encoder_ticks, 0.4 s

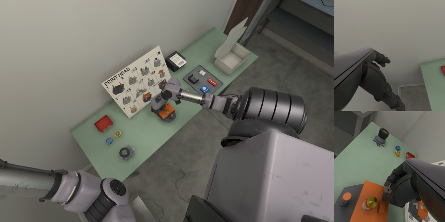R joints -13 30 101 58 -64 -54, 364 -345 932, -2 -1 -100, 62 79 -2, 14, tips 14 32 124, 22 61 125, 5 60 125, -11 40 59, -27 38 54. L joints 49 -22 96 -23 -107 -2, 607 140 1349, 0 0 -100, -100 0 0, 96, tips 15 12 123, 26 -105 124, 5 -106 125, -16 -106 122, -40 -102 103. Torso joints 756. Base. Head -66 68. Camera 183 -52 1764, 15 -34 -93, -92 -40 0
1904,2389,3198,2709,1322,1436,14,14,32,124,22,61,125,5,60,125,-11,40,59,-27,38,54,2604,1796,3136,1791,829,2023,96,15,12,123,26,-105,124,5,-106,125,-16,-106,122,-40,-102,103,756,0,0,2048,1293,2821

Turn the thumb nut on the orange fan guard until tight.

1817,2218,3260,2168,1487,2115,0,17,49,118,21,52,122,5,53,122,-11,41,57,-27,39,52,2604,1795,3135,1790,830,2023,96,15,12,123,26,-105,124,5,-106,125,-16,-106,122,-40,-102,103,756,0,0,2048,1293,2821
